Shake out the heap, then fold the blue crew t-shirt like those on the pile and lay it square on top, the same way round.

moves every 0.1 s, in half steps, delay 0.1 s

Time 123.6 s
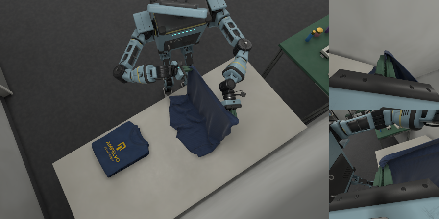C569 R525810438579550537543499410003e413817436 L580806346515520403416451476003e604805469

R527514518500498502500 L528514514503500505500
R542522527500496502500 L545522524506502507500
R554528534499496502500 L557528531509502510500
R556532538501496504500 L559530533509500510500
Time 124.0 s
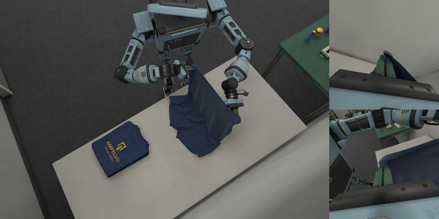C569 R531814442578550538544499410003e419819434 L587809350514524404417449476003e613807474

R556534538501496504500 L559534533509500510500
R554536534e545504489 L555536532509502510500e548506538
R554536534499496502500 L555536532509502512500e546504538
R554538534 L555536532509500512500e540508536
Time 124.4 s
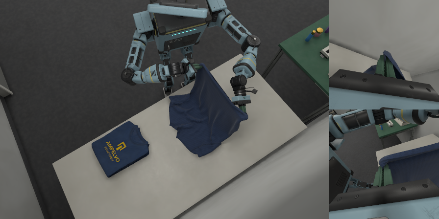C569 R543821450576552539545499411003e429820431 L599816357510530405421445474003e623809482

R554540534501496504500 L555542532509498512500e535512535
R552540535499496504500 L555540530507496513500e533512533
R551544533499496504500 L552544529507494513500e528516532
R551546533499498504500 L552544529505492511500e526516531
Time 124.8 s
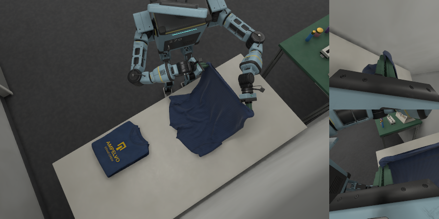C569 R555830457574554540548500412003e440822430 L611825364509537407427439469003e631813489

R549544533499498504500 L552542529505492511500
R549548533497496505500 L553548530507492513500
R549548531 L550550529507492513500
R547550532499496504500 L548550528505492513500
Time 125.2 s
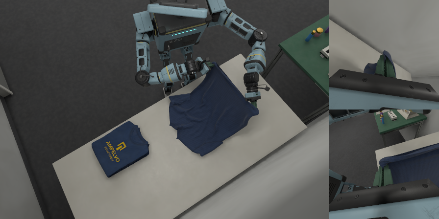C569 R566839463572557540549499413003e452825430 L622835371510542410434435462003e636816496

R547552532499496504500 L548552528505492513500
R546552530499498504500 L548550528507494513500
R544554530497498505500 L547552526507492513500
R544554530497496505500e551512514 L545554526507492513500e511508520
